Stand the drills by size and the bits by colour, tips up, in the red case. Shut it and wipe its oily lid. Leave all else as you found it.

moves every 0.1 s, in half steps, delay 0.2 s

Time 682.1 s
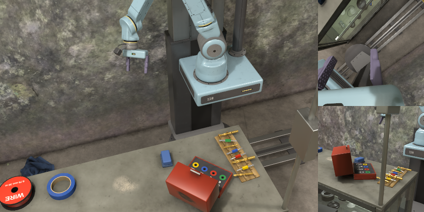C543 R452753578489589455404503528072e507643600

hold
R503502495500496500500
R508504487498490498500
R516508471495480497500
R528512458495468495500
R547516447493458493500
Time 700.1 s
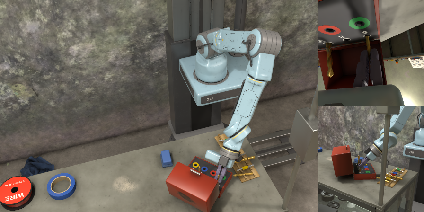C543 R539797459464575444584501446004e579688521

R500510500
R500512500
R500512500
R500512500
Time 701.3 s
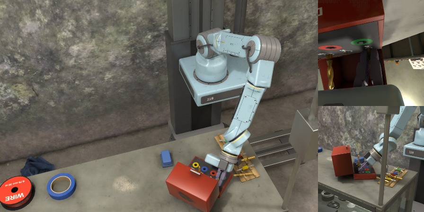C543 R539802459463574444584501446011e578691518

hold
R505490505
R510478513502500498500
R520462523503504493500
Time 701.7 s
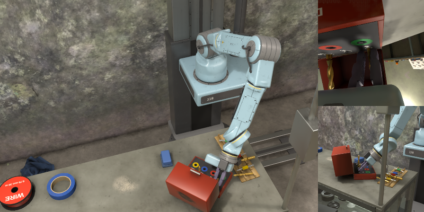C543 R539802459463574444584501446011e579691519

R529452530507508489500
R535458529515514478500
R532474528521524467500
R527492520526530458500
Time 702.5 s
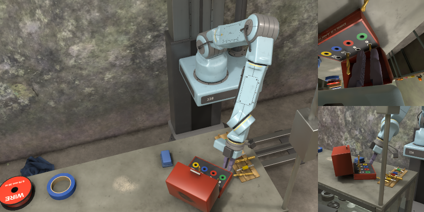C543 R551792469486595472564487425014e573676527

R520522509531534449500
R522522511531534447500
R521524509531534449500
R519524507528532454500
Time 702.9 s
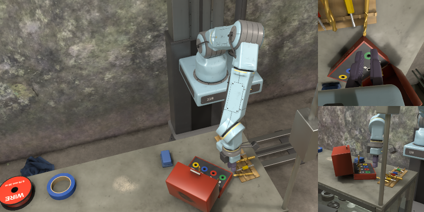C543 R556796472519598494537487408014e559681519

R517524508523526460500
R511522507516518469500
R507516503511512480500
R502510502
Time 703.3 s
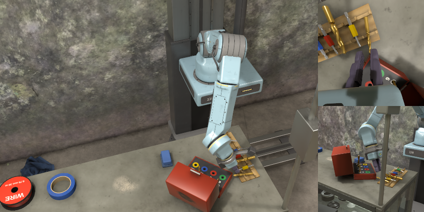C543 R560801473549587504513497401014e546688513

hold
hold
R500502500
hold
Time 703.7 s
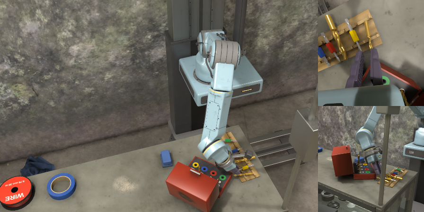C543 R561802474554584505510500400014e545690512

hold
R500502498
R501506494
R503510495500498500500
R506512497
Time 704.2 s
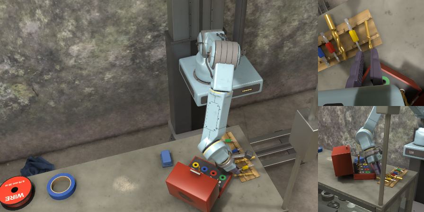C543 R561803473554584505510500400014e545691512

R508516497
R510522499
R508520501
R506514501
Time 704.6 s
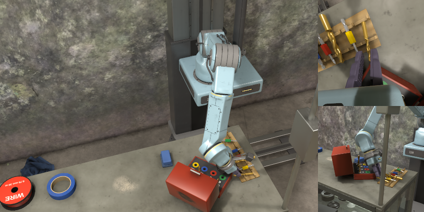C543 R562806472554584506511500401014e546694510

R503508504
R501506506500500500486
R501502504
hold
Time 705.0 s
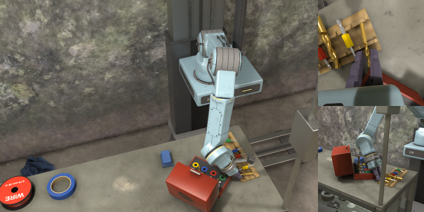C543 R563809473554584506511500401014e546695510

hold
hold
hold
R500498500
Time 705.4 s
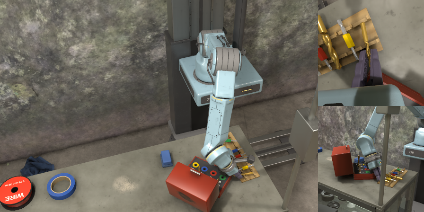C543 R564809473554584506511500401006e546695510

R500492500
R498482500
R496464499495496505500
R490450499488488512500
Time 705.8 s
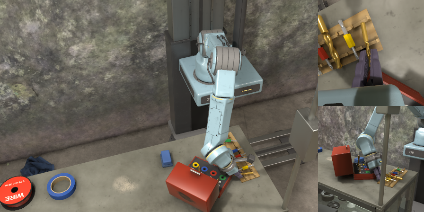C543 R563807473554584506511500401006e546694511

R478450499477478523500
R467458497469470535500
R461466497460464544500
R459472496454460549500
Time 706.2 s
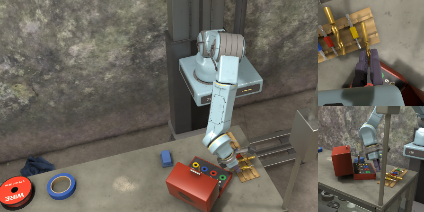C543 R559797473539592498527487405006e550682517

R463480497462466542500e517460532
R471488498470474533500e497474521
R475494497474476528500e464480513
R473494498474476528500
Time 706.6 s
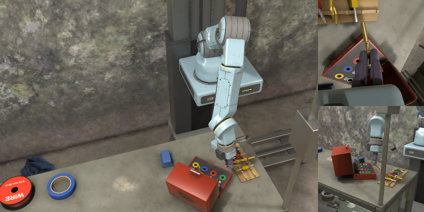C543 R551793472513596477556474421006e553673524

R474494500474478528500
R476492499476478528500e418498506
R475490497476478528500e452500505
R477490497472476528500e476502501
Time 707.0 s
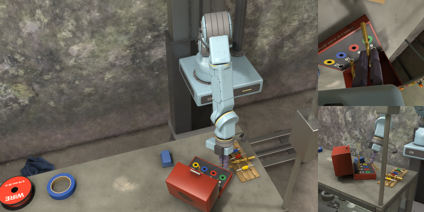C543 R545791472498591460574474438006e535671526

R467492497465470535500e495506495
R463490495460464542500e516514486
R465494495460462542500e515524478
R467498497461466540500
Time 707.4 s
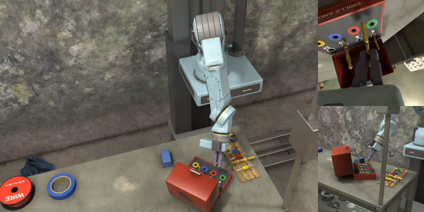C543 R539789471488576436591483463006e534672525

R476502499470474531500
R484506500480484519500
R490506499489492510500
R496506499
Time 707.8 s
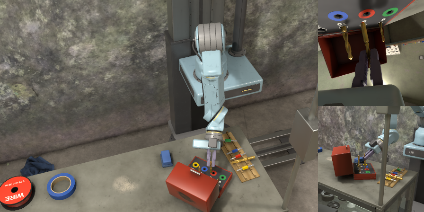C543 R533789471487557419599499484006e533679520

hold
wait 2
R500500498
R499500494
R499500490498500500500
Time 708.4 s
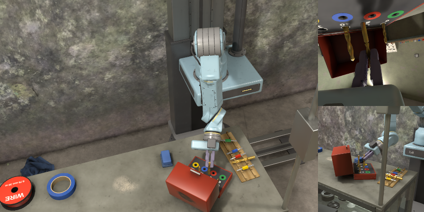C543 R533790471488555418599500485006e532681519

R498500488
R498500488
R498500488
R498500488498502500500
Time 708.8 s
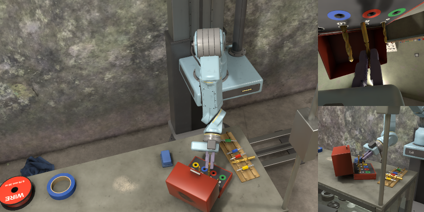C543 R532790469488554417599500485006e532681518

R499500490
R499500490
R498500488498500498500
R498500488
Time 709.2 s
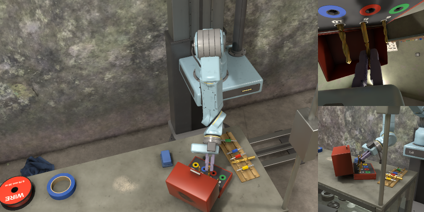C543 R532790466487554417599500484006e533682518

R497500490
R499502494
R500506498
R500508500
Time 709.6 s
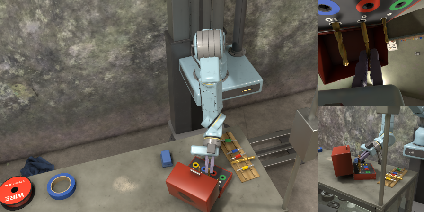C543 R532790464487553416599499484006e532683518

R500510500
R500510500
R500512500
R500512500
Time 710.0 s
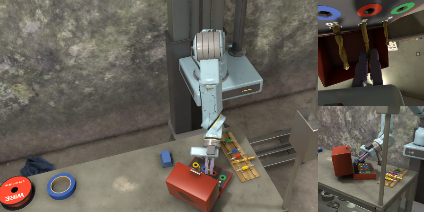C543 R532792464487553416599499484006e532685516

R500510500
R500510500
R500510500
R500512500
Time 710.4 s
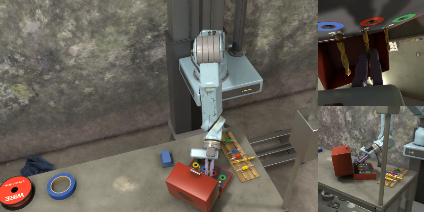C543 R532795464487553416599499484006e532687515

R500510502
R500506500
hold
hold
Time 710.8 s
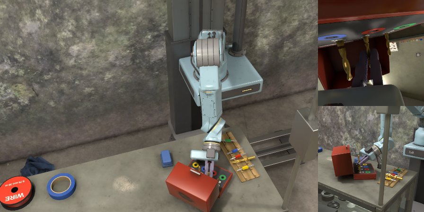C543 R532797464487553416599499484006e532689514

R500500500
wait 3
R500500500500500500510
R500500500500500500506
hold
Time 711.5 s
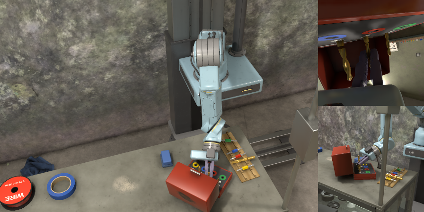C543 R532797464487553416599499484006e532688514

hold
hold
R501492506
R504482514
R512464527503502495500
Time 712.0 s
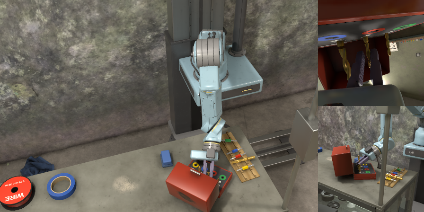C543 R532796464487553416599499484012e532688515

R520452538511506490500
R526456541521512481500
R530472538533516473500
R533490532540520466500e482448547
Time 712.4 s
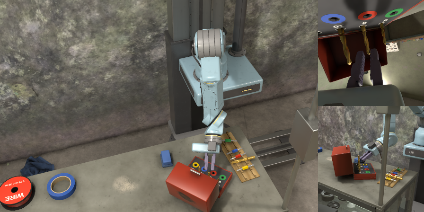C543 R535788471487558420598495481012e534676522

R536502527545522459504e467466535
R535512521546524457500e477480523
R537518519546524457500
R537520517548524457500
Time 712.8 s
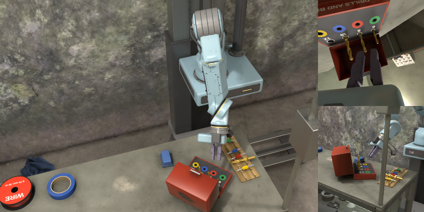C543 R542786477496582443590478462016e530667530

R535518517548524457500
R537520517548524457500
R535522517548524457500
R535522517548526457500
